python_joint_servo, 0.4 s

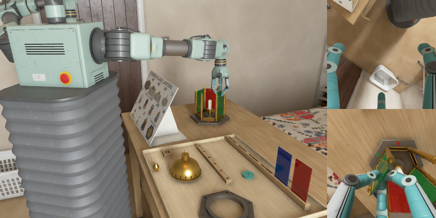R joints 79 52 -83 47 -128 104 82, 550 -549 941, -5 -3 -100, 49 87 -5, 1, tips 0 -11 146, 7 4 145, -5 4 146. L joints 117 43 -91 114 -106 121 -136, 409 188 1204, 0 0 -100, -98 -22 0, 142, tips 0 82 147, 71 -41 147, -71 -41 147. Torso joints 436. Base. Camera -814 -596 1371, 90 24 -35, 24 -97 -4
right.servo_j([1.371, 0.905, -1.456, 0.818, -2.235, 1.810, 1.435])
right.gripper.move(0.001)
right.move_thumb(0.000, -0.011, 0.146)
right.move_index(0.007, 0.004, 0.145)
right.move_middle(-0.005, 0.004, 0.146)
left.servo_j([2.048, 0.748, -1.590, 1.990, -1.846, 2.105, -2.374])
left.gripper.move(0.142)
left.move_thumb(0.000, 0.082, 0.147)
left.move_index(0.071, -0.041, 0.147)
left.move_middle(-0.071, -0.041, 0.147)
torso.move(0.436)
base.move(0.000, 0.000, 0.000)

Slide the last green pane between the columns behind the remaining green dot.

right.servo_j([1.348, 0.898, -1.448, 0.804, -2.228, 1.786, 1.438])
right.gripper.move(0.000)
right.move_thumb(0.000, -0.001, 0.141)
right.move_index(-0.004, -0.002, 0.138)
right.move_middle(0.006, -0.004, 0.138)
